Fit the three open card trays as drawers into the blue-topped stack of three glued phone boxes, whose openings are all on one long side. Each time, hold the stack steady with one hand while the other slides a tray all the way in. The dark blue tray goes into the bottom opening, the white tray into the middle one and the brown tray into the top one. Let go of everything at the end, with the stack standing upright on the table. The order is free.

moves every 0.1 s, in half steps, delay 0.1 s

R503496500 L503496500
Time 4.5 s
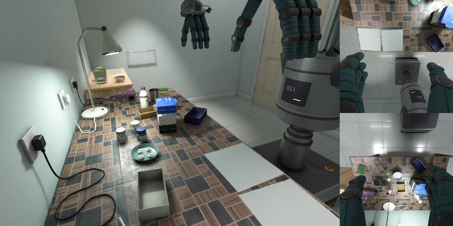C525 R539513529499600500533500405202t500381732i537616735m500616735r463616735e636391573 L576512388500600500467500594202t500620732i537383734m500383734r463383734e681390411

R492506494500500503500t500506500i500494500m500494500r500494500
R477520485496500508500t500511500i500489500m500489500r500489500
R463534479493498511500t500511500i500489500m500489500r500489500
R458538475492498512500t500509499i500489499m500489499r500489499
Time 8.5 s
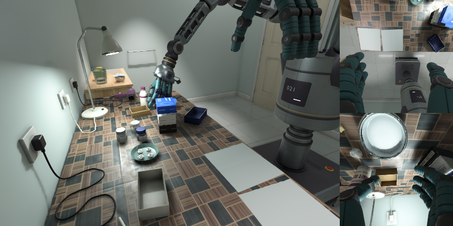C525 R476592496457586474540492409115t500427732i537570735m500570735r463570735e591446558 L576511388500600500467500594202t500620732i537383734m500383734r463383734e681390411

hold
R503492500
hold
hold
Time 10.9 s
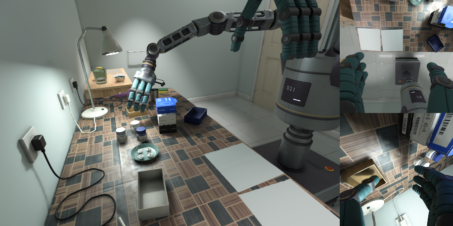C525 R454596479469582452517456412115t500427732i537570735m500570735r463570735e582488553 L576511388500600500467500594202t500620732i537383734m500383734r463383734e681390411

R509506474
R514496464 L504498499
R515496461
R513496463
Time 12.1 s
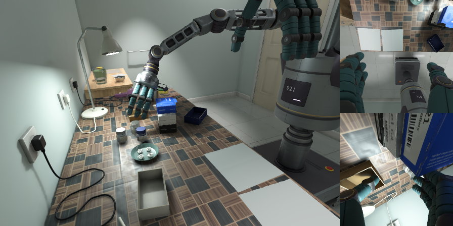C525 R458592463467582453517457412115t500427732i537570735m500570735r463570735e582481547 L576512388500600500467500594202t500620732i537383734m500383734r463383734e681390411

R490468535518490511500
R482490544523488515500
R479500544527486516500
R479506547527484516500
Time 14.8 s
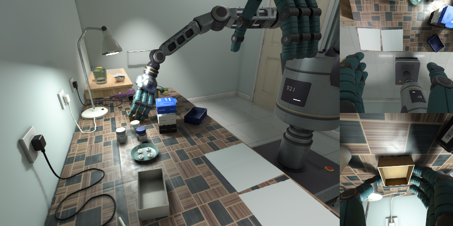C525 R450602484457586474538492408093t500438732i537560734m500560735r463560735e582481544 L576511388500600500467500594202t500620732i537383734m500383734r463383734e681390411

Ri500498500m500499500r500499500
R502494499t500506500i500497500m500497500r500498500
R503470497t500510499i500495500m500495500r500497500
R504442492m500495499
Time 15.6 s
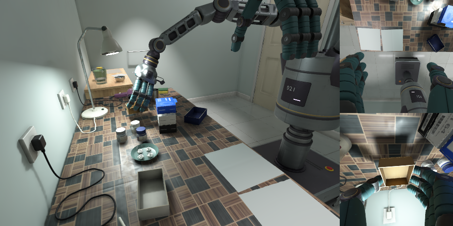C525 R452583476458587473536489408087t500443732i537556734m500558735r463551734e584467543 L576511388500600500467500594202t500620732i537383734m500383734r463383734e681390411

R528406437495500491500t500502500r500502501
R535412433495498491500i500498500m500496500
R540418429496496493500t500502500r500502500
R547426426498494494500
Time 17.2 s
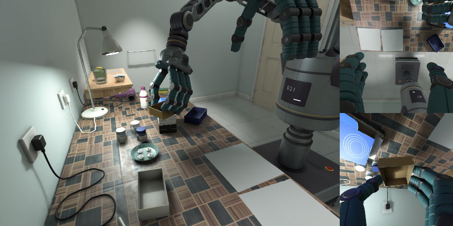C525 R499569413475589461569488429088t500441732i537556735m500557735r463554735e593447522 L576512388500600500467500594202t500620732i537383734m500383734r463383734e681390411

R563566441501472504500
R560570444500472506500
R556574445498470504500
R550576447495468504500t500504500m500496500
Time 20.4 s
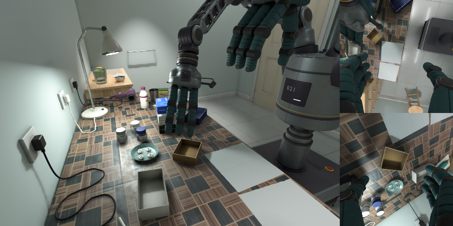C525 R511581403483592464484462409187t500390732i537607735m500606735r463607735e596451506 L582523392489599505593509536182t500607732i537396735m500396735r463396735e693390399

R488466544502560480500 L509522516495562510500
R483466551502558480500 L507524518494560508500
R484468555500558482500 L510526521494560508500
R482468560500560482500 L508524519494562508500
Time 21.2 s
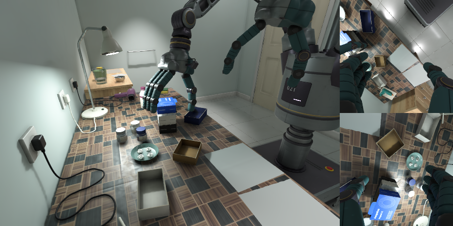C525 R505569426483596478411476461188t500390732i537607735m500606735r463607735e602438504 L582536402483598509583519448183t500607732i537396735m500396735r463396735e693394393

R484478561501560486500 L462554588485550510500e440528501
R485482560501560486500 L459556590486550512500
R486484554501560486500 L459558587488550513500
R487488550501560489500 L457560586489552515500
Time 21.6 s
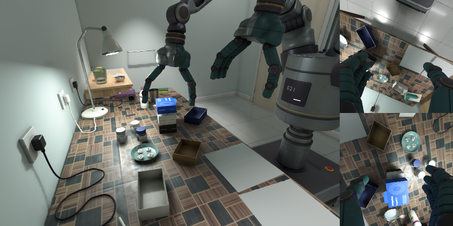C525 R501566438485598485401486505188t500390732i537607735m500606735r463607735e603437503 L573549420479598507557518419183t500607732i537396735m500396735r463396735e681399394

R488492547501560489500 L459560585489552515500
R489496543501560489500 L459562585489552515500
R487500537502562490500 L459562585490552516500
R489502533501562492500 L459564582491552518500
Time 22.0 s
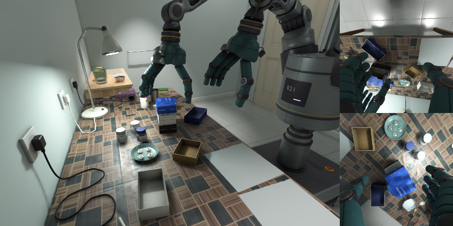C525 R498565447488599490413494549188t500390732i537607735m500606735r463607735e603439501 L564562437474596508520514403183t500607732i537396735m500396735r463396735e666407398

R491504526502562493500 L461564580493550519500
R492506525502560493500 L462566579494550521500
R493508519500560494500 L464566581495548522500
R491514518500562494500 L465566579497546524500
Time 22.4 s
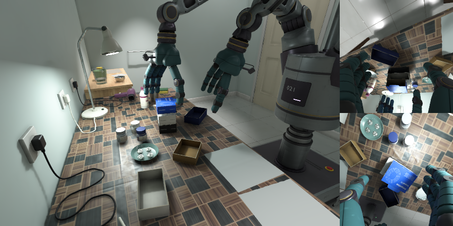C525 R496567452491599495444499583188t500390732i537607735m500606735r463607735e602444498 L555577454466593515481509402183t500607732i537396735m500396735r463396735e653417403

R493512514500558494500 L468562577497542524500e434530574
R496510511502544496500 L478546558498530520500e448516575
R498506507502528499500 L491528539500518513500e469524529
R501502502501518502500 L494516524501512510500e484542472
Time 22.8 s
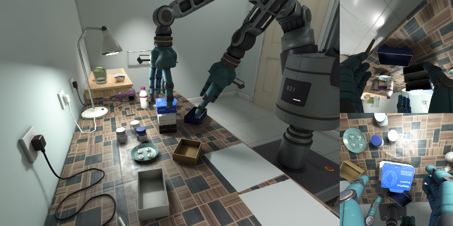C525 R494570454494600498476501597187t500390732i537607735m500606735r463607735e601451495 L550588467459589522458503409183t500607732i537396735m500396735r463396735e644421413

R503500500501514502500 L493514519501510510500
R502498499500508500500 L492506509
R500498503500502500500
L500496500
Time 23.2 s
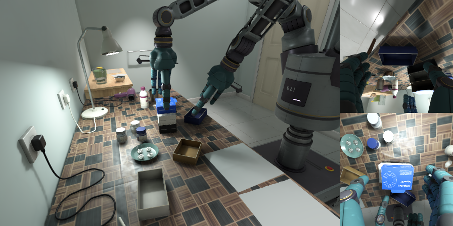C525 R494570454494600498483500599187t500390732i537607735m500606735r463607735e601452495 L548590470457587524453501412183t500607732i537396735m500396735r463396735e642427407

R504496502
hold
hold
hold
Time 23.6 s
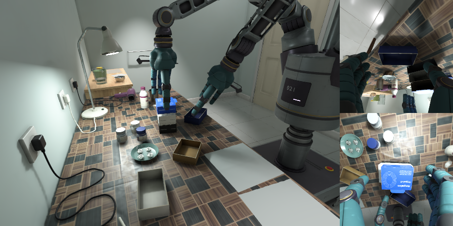C525 R494570454493600498483500598187t500390732i537607735m500606735r463607735e601451495 L548590470457587524454502411183t500607732i537396735m500396735r463396735e642428407

L506496500
L506494500
hold
hold
hold
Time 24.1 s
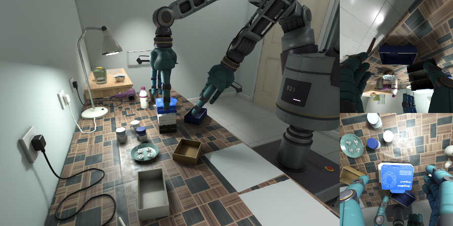C525 R494570454493600498483500598187t500390732i537607735m500606735r463607735e601451495 L548589469457587524454502411183t500607732i537396735m500396735r463396735e643427406

R503522500t500502500m500499500 L506522498t500499500
R503548497t500507500i500494500m500494500r500494500 L506542495t500493500i500505500m500505500r500505500
R503576495500502500500t500512500i500489500m500488500r500489500 L503552495t500488500i500511500m500511500r500511500
R502578496t500511500i500489500m500489500r500489500 L500544497
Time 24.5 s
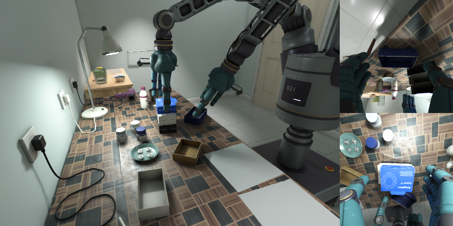C525 R494577454494600499483500598180t500395732i537604735m500602735r463603735e599457494 L549595469457587524454502411176t500603732i537399735m500399735r463399735e640435402

R504568499t500508500i500489500m500489500r500490500 L503534500t500493499i500510499m500510499r500510499
R504548502t500505500i500489500m500489500r500489500 L503526500t500496500i500511500m500511500r500511500
R504522502t500504500i500489500m500489500r500489500 L506514500t500496500i500511500m500511500r500511500
Rt500506500i500490500m500496500r500490500 L503504500t500494500i500505500m500505500r500505500
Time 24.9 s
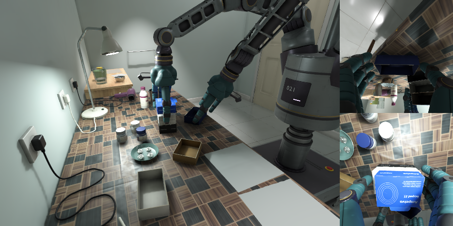C525 R495591454494600499483500599155t500405732i537589735m500588735r463589735e598464493 L549603469457587524454502411153t500594732i537413735m500413735r463412735e639443398

Rt500508500i500496500m500495500r500496500 Lt500492500i500504500m500504500r500504500
R503494500t500509500i500496500m500496500r500496500 Lt500501500i500501500m500501500r500501500
Rt500499500i500499500m500499500r500500499 Lt500494501i500505500m500506500r500505500
Rt500506501i500494500m500496500r500495500 Lt500484502i500510501m500511501r500510501
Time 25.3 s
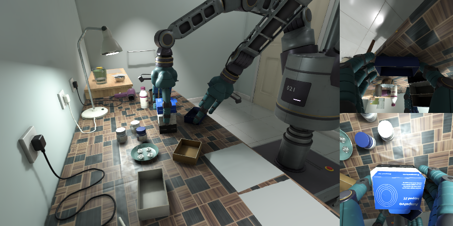C525 R494591453493600498483500599145t500411732i537583735m500584735r463583735e598464493 L549603469457587524454502411147t500591732i537417735m500416735r463417735e639443397

Rt500516501i500490500m500490500r500491500 Lt500477501i500512500m500513500r500512500
Rt500523501i500488500m500488501r500488501 Lt500482501i500508500r500508500
Rt500521501 Lt500483500i500507500m500516500r500509500
Rt500523500i500485500m500485500r500486500 Lt500489500i500502500m500515500r500506500
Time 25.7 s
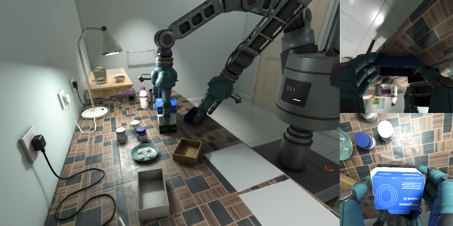C525 R494591453493600498483501599142t500412732i537581734m500582735r463581735e598464493 L548603468457587524454502411142t500585733i537428735m500415734r463424735e639443397

Rt500520500i500487500m500487500r500487500 Lt500494500i500499500m500513500r500503500
Rt500518500i500489500m500488500r500489500 Lt500496500i500496500m500512500r500500501
R507496502500496500500t500513500i500492500m500491500r500492500 L503486500t500499500i500495500m500510500r500498500
R511496504500490500500t500510500i500494500m500493500r500494500 L503464500t500499500m500509500r500497500
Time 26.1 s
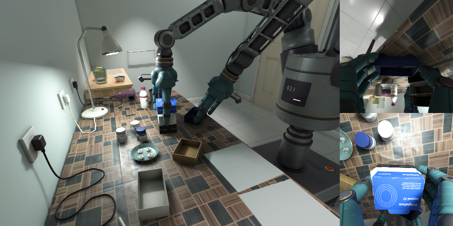C525 R494591454494600498483500599141t500411732i537579734m500581734r463580735e598463493 L549603469456587525454502411143t500587732i537428735m500416734r463426735e639443397

R518496506500484500500t500508500i500495500m500495500r500495500 L496456498499492496500t500499500i500497500r500496500
R525496508500480500500t500506501i500497500m500496500r500497500 L486468496499478493500m500507501
R523496509498480501500t500505501m500497500 L480486496498468491500t500498500r500499500
R519496507500484500500t500504501i500498500r500498500 L483496496497466490500t500498500
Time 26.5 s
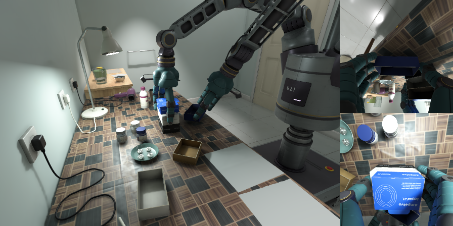C525 R498591454493600498471500596143t500409731i537579734m500581734r463580734e599457494 L547597467457588520463503407144t500589732i537425735m500417734r463423735e639435405

R515496506500490500500m500498500 L484494500496466493500i500499500m500506500
Rt500504500 L487494500498464494500t500498500
L490494501498464494500
R503496500500500497500 L491496502499464496500
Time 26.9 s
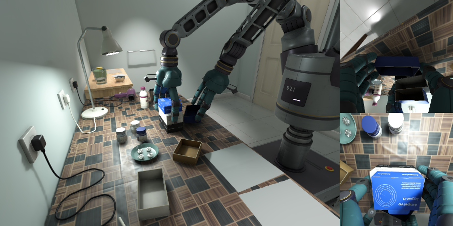C525 R500591455493600497465500594144t500408731i537580734m500581734r463580734e600454495 L543597466459591508488504401144t500590731i537424735m500418734r463423735e636434412

Rt500505501 L493498504499466496500
L494500502499466498500
L493498498497468500500
L496500498497474500500
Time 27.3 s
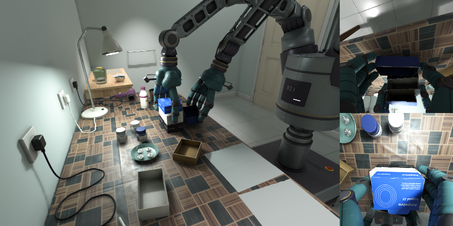C525 R500591455494600497465500594144t500408731i537580734m500581734r463580734e599455495 L541597466460592498514504401144t500591731i537424735m500418734r463423735e633435419

L496498498498484501500
Rt500506501m500497500 L499496498500492500500
L502496499
L503496500500502500500
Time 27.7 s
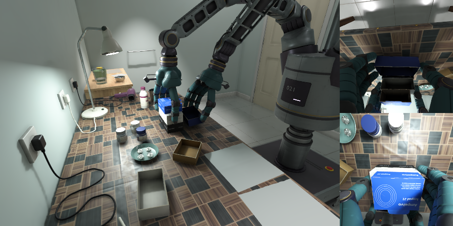C525 R500591455494600497465500594144t500408732i537580734m500581734r463580734e599455495 L540597466461592493526503403144t500591731i537424735m500418734r463423735e631436422

hold
hold
hold
L490502498
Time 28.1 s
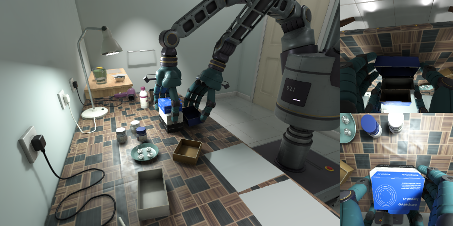C525 R500591455494600497465500594144t500408732i537580734m500581734r463580734e599455495 L540597466461592493524503403144t500591731i537424735m500418734r463423735e632436422

L479506494500498500500
L474510491500498497500
L477508491500498497500
L481504493
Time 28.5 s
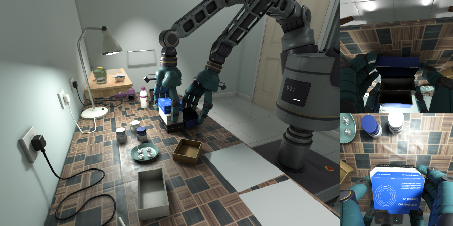C525 R500591455494600497465500594144t500408732i537580734m500581734r463580734e599455495 L535600464463593492526502403144t500591731i537424735m500418734r463423735e629440422

L483500496
L490498498
L493498498
L495494497
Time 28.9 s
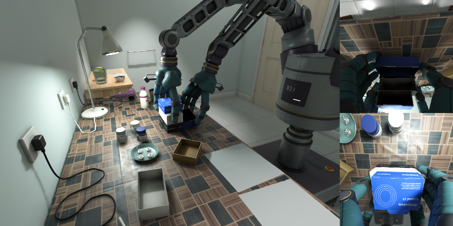C525 R500591455494600497465500594144t500408732i537580734m500581734r463580734e599455495 L532600463463593492526502403144t500591731i537424735m500418734r463423735e629442422

L496492495
L499490493
L502492493
L499494493
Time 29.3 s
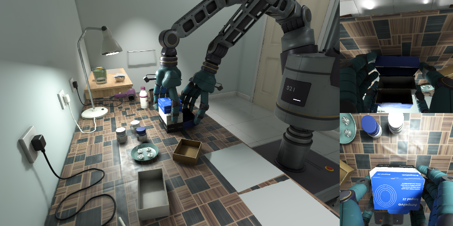C525 R500591455494600497465500594144t500408732i537580734m500581734r463580734e599455495 L532599462463593492526502403145t500591731i537424735m500418734r463423735e629441421

L496496495
L493498495
L490502495500498503500
L486508496496496511500
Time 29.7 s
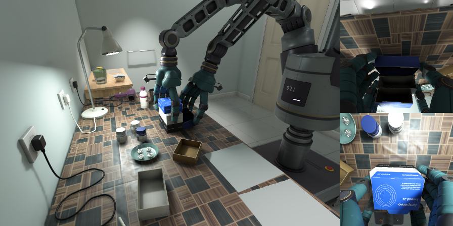C525 R500591455494600497466501594144t500408732i537580734m500581734r463580734e599455495 L530599462463592493526503403145t500590731i537424735m500417734r463423735e629442421

L485514497491492518500
L486518502490490522500e481518545
L483514501491488521500i500499500e480526538
L485510497494492515500e484524524
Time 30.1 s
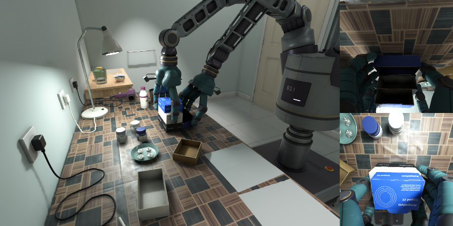C525 R500590455494600497465501594144t500408732i537580734m500580734r463580734e599455495 L527603462452587486531502405145t500590731i537424735m500417734r463423735e626444428

L489504496496496508500
hold
R505502503t500507501
hold
hold
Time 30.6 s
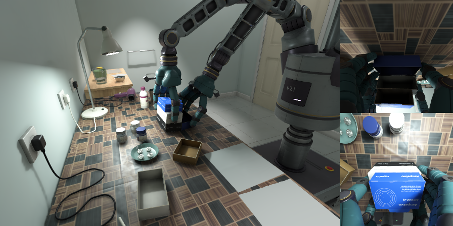C525 R500590455494600497465501593144t500408732i537580734m500580734r463580734e599455495 L526603462449585485532503405145t500590731i537424735m500417734r463423735e626444429

Rt500505500m500498500 L511496501497500500500
Rt500502500i500499500m500499500r500499500 L522490505499502496500
Rt500499500i500501500m500501500r500501500 L529480507501506492500
R501498502t500499500i500502500m500502500r500502500 L525470505504508489500
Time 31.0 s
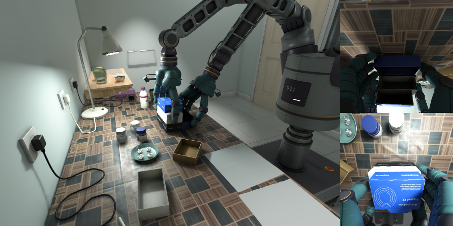C525 R500591455495600497465501594145t500407731i537580734m500581734r463581734e599455495 L529602463451586487529502404145t500590731i537424735m500417734r463423735e627441428

R496496495500498503500t500498500i500503500m500503500r500502500 L517476504504506492500
R491496489500496503500t500498500i500503500m500503500r500503500
R487496485500494500500t500495500i500507500m500507500r500507500
R487496488500494500500t500493500i500512500m500512500r500512500
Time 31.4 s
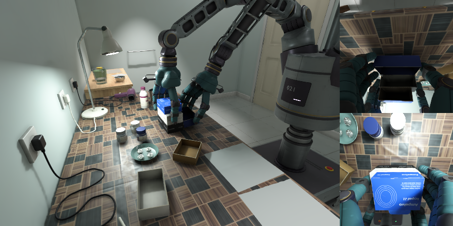C525 R498591453494600497462500593151t500405731i537584734m500584734r463584734e599459494 L531599464454588490527503404145t500590731i537423735m500417734r463423735e629439427

R494496492t500496500i500511500
Rt500499500
hold
Rt500501500
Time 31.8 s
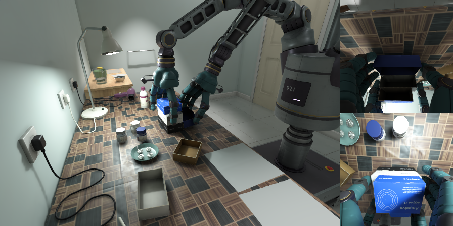C525 R497591452494600497461500592164t500402731i537594734m500594734r463594734e598460494 L531599464454588489527502404145t500590731i537423735m500417734r463423735e629439427

R502496499 L503496500
hold
R504496502t500509500i500494500m500493500r500494500
R511496504502500499500t500513500i500488500m500488500r500488500
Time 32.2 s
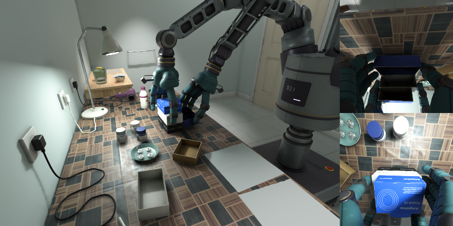C525 R497591452494600497461500592162t500403731i537594734m500593734r463593734e598460494 L531599464454588489527502404145t500590731i537423735m500417734r463423735e629439427

R515494506502498496500i500487500m500487500r500487500
R517494504502498496500t500508500i500494500m500494500r500494500
R512496505t500498502i500498501m500497501
R510498502502500499500t500509502i500494501m500491501r500493501 L502496499
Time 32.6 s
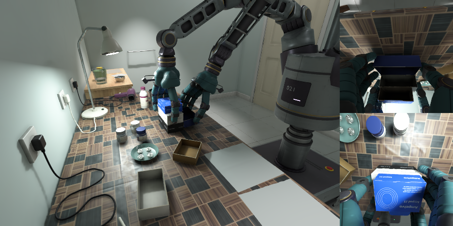C525 R499591453496600498460500592145t500412732i537583734m500585734r463584734e598459494 L531599464454588489527502404144t500590731i537423735m500418734r463423735e629439427

Rt500521502i500488501m500485501r500488501
R503496500t500526501i500487501m500484501r500486501
Rt500527499i500487499m500480500r500483500
Rt500523499i500492499
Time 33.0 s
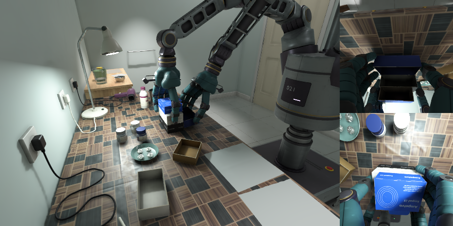C525 R499591453496600498460500592141t500415733i537570735m500584734r463582735e598460494 L531599464454588489527502404145t500590731i537423735m500418734r463423735e629439427

R503496500500500500500t500517499i500498499m500483500r500486500
Rt500510500i500504500m500486500r500489500 L504498499502502496500
Rt500505500i500508500m500489500r500492500 L507498496504506492500
Rt500504500i500508500m500491500r500494500 L509498495505508490500
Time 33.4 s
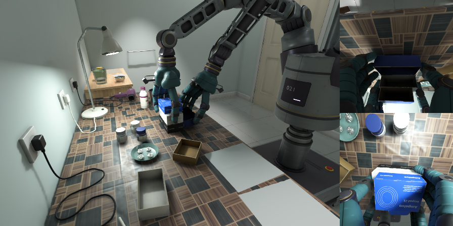C525 R499591453497600498460500592142t500413732i537570735m500583734r463581734e598460494 L531599464457590491525503403145t500590731i537423735m500418734r463423735e629439426

Rt500503500i500506500m500492500r500495500 L509498495506508492500
Rt500503500i500504500m500494500r500497500 L506498495505506493500
L500498497
Rt500503501i500502500 L496498498
